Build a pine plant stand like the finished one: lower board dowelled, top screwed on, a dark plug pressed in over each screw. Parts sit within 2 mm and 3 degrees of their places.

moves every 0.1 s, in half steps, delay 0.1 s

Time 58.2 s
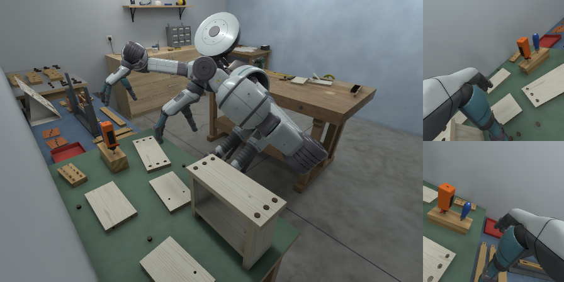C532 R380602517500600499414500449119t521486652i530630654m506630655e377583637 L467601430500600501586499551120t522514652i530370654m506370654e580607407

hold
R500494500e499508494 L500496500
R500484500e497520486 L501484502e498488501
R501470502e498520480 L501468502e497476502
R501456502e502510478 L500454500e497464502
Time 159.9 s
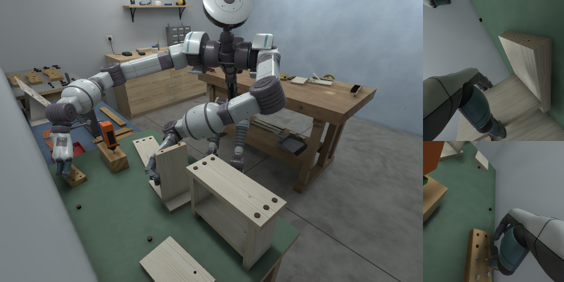C532 R345646424474596489540500408006t524539634i526577636m508554593e358583564 L464629405559504419581500559107t521501654i529374655m505375655e552570448

R500520504
R499524503
R500522500
R502518499
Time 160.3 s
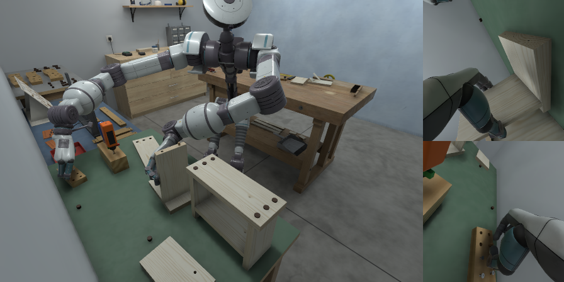C532 R345650425474596488540500408006t524539634i526577636m508554593e358584565 L464629405559504419581499559107t521501654i529374655m505375655e552570448

R500514500
R499508498
R499506498
hold
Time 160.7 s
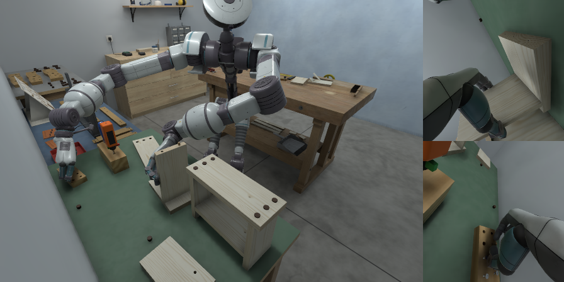C532 R346652425474596488540499408006t524539634i527577635m508554593e358585564 L464629405559504419581499559107t521501654i529374655m505375655e552570448

hold
hold
R500506500
hold
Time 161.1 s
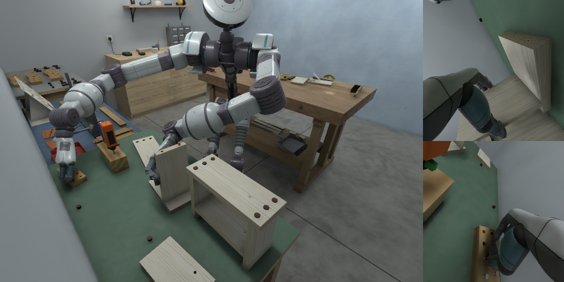C532 R346652425474596488540499408006t524539634i527577635m508554593e358585564 L464629405559504419581499559107t521501654i529374655m505375655e552570448

Ri499501501
hold
hold
hold
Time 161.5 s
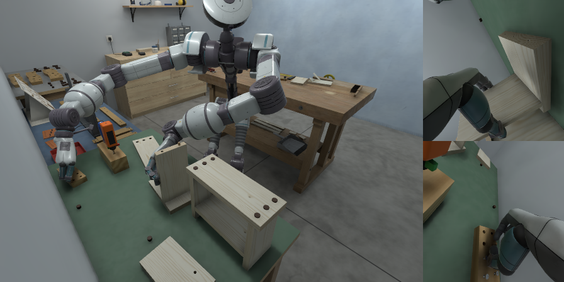C532 R346652425474596488540499408006t524539633i526577635m508554593e358585565 L464629405559504419581499559107t521501654i529374655m505375655e552570448

hold
hold
hold
Ri499502501
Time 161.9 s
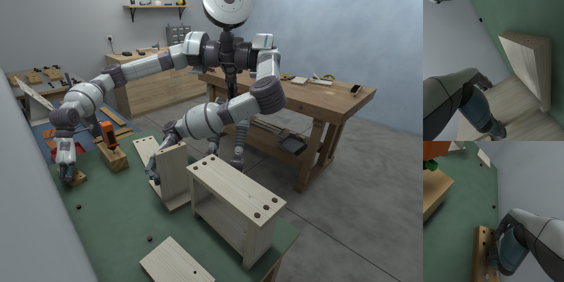C532 R346652425474596488540499408006t524539633i526577635m508554593e358585565 L464629405559504419581499559107t521501654i529374655m505375655e552570448

hold
hold
hold
hold
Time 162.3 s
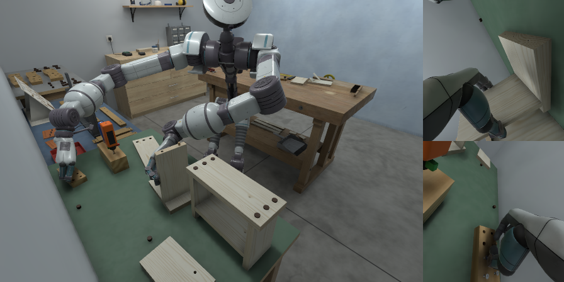C532 R346652425474596488540499408006t524539633i526577635m508554593e358585565 L464629405559504419581499559107t521501654i529374655m505375655e552570448

R497504499t500502500i500499501
Rt500505500i501496501
Ri501495500
R498504501t500504500i501495500
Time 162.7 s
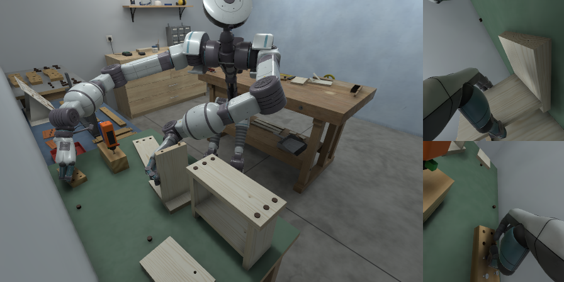C532 R345652425474596488540499408001t524543633i527575636m508554593e358585564 L464629405559504419581499559107t521501654i529374655m505375655e552570448

R498502501t500503500i500495500 Lt504457498m501519500
Rt500503500i500495501
Rt500499500i499500500
Rt500500499i500499499m500500499
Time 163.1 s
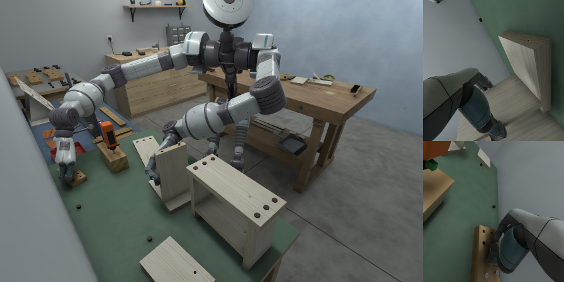C532 R345651425474596488540499408000t524545634i527570636m508554593e358585565 L464629405559504419581499559107t521501654i529374655m505375655e552570448

Rt500502498i500498498m500499496
hold
Rm500500496
Ri500499500m500500496
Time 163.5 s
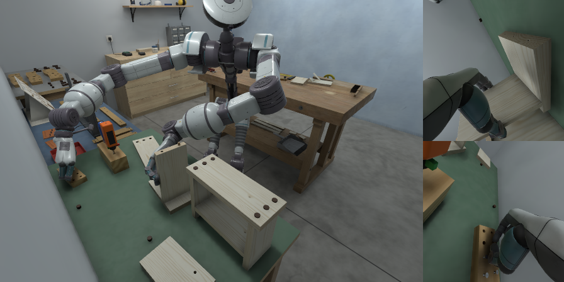C532 R345652425474596488540500408000t524545633i527570635m509554589e358585565 L464629405559504419581499559107t521501654i529374655m505375655e552570448

hold
R500498500m500501498
R499496498
R499490498
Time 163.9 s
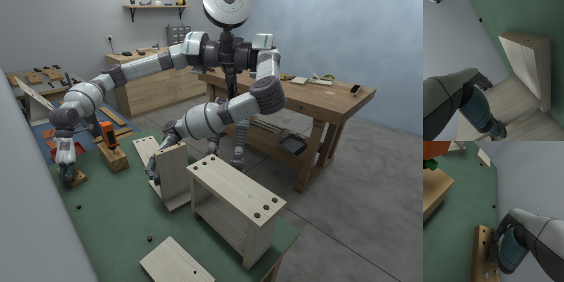C532 R345651425474596488540500408000t524545633i527570635m509554586e358585565 L464629405559504419581499559107t521501654i529374655m505375655e552570448

R499486498
R500482500
R500480500
R499476498e497484502
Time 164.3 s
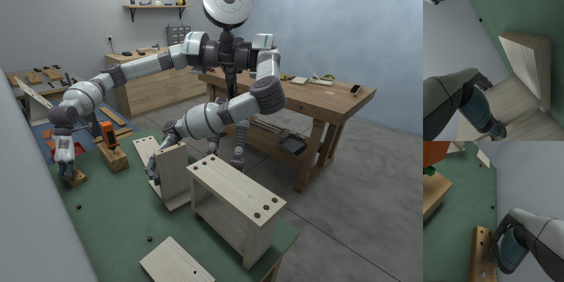C532 R345648425474596488540499408000t524546633i527570635m509555585e358584565 L464629405559504419581499559107t521501654i529374655m505375655e552570448

R499472498
R502466499
R506458499
R518446495
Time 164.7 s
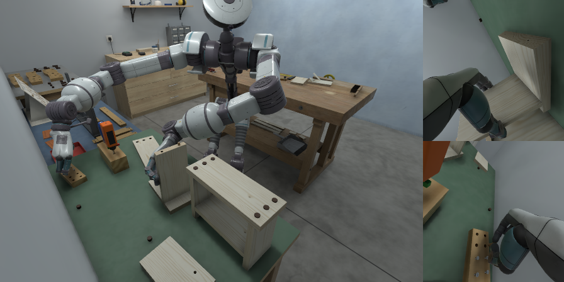C532 R345642425474596488540499408000t524546633i527570635m509555585e357580565 L464629405559504419581499559107t521501654i529374655m505375655e552570448

R535440492500502500500
R557432486
R574430481500504500500
R587430476e503474473
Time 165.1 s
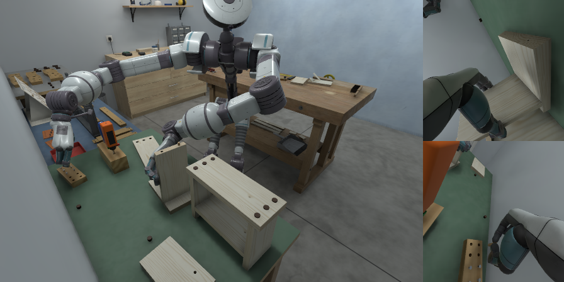C532 R354629423474596488539499408000t524546633i527570635m509555585e357577564 L464629405559504419581499559107t521501654i529374655m505375655e552570448

R594436475
R596438475500502500500i500498499
R598442474502504499500t500501500m500500499
R598442474502504499500
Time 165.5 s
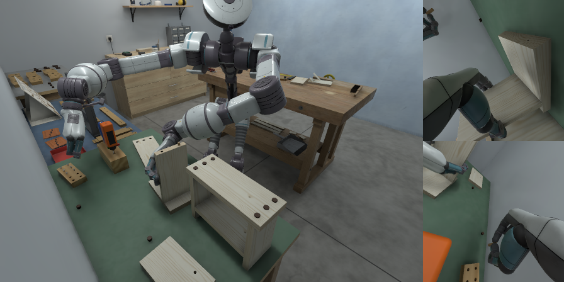C532 R373616418473596488537499407000t524546633i527570635m509555585e358573557 L464629405559504419581499559107t521501654i529374655m505375655e552570448

R600444473500504500500t500502500i500497499e517484449
R601446475m500500498e519482448
R603446474500502500500e521480444
R604450473500502500500t501503499e526482437
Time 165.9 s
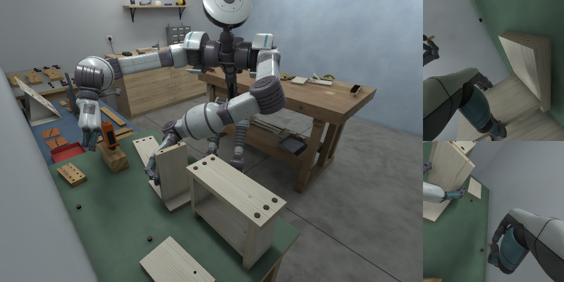C532 R394604413473596489535499406000t524545633i527569635m509555584e362570546 L464629405559504419581499559107t521501654i529374655m505375655e552570448

R603452471500504500500e530480435
R603452471
R604452473500502500500t500502499m500500501
R604454473500502500500
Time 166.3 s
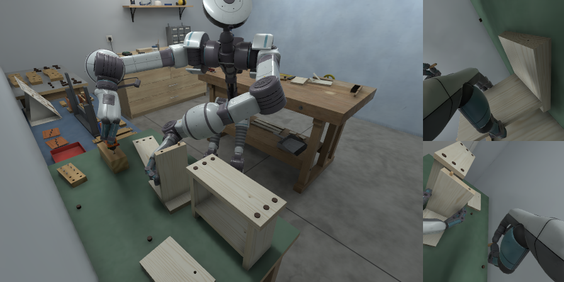C532 R418593407473596490533499406000t524546633i527569635m509555583e369566533 L464629405559504419581499559107t521501654i529374655m505375655e552570448

R607458474500504500500m500500502e546476430
R606462472e548474431
R606466472500502500500e553476431
R603478474500502500500e555482434
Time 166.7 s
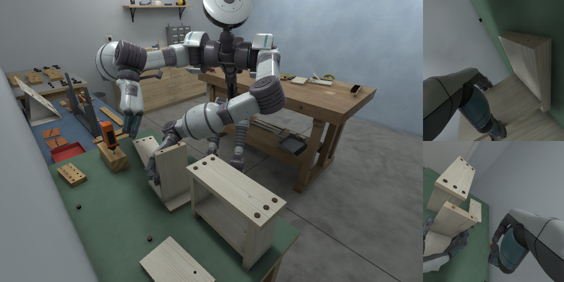C532 R437586402473596490531499405000t524546633i527569635m509555585e379561518 L464629405559504419581499559107t521501654i529374655m505375655e552570448

R594488475500502500500
R572506480500502500500
R548522487
R524532493
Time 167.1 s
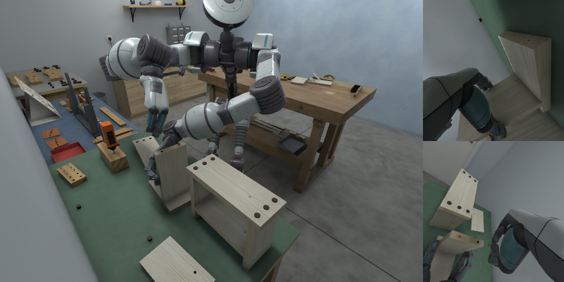C532 R455585398472596491529500404000t524546633i527569635m509555585e388561509 L464629405559504419581499559107t521501654i529374655m505375655e552570449

R510536497
R499530498
R497522499
hold
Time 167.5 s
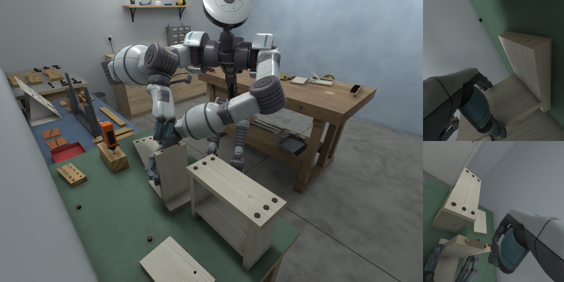C532 R456591397473596491529499404000t524546633i527569635m509555585e388564509 L464629405559504419581499559107t521501654i529374655m505375655e552570449

R502504499
hold
hold
R499502498500502500500
hold
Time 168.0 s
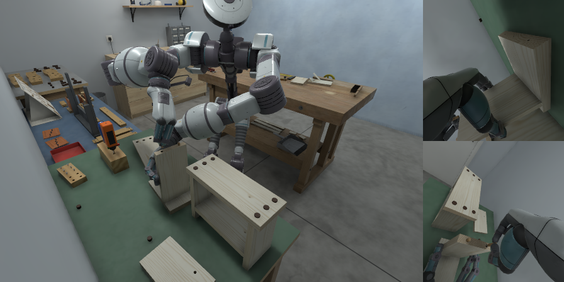C532 R457591397473596491529499404000t524546633i527569635m509555585e388564509 L464629405559504419581499559107t521501654i529374655m505375655e552570449

hold
R500500500
hold
R499502498
R500504496500500504500
R500506496499500507500
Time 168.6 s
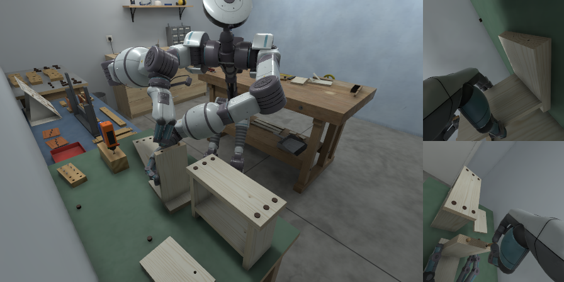C532 R456592397471595491529500404000t524546633i527569635m509555585e389564508 L464629405559504419581499559107t521501654i529374655m505375655e552570449

R502508495500500509500
R500510496499500507500
R500510496501500506500
R498510497500500504500
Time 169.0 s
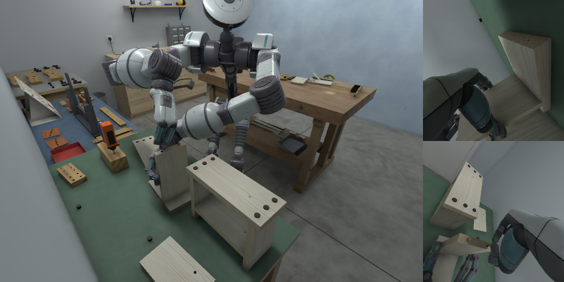C532 R456593396467594491529501404000t524546633i527569635m509555585e390564507 L464629405559504419581499559107t521501654i529374655m505375655e552570449

R499508498e498496501
R500508500
R500508500
R499510498
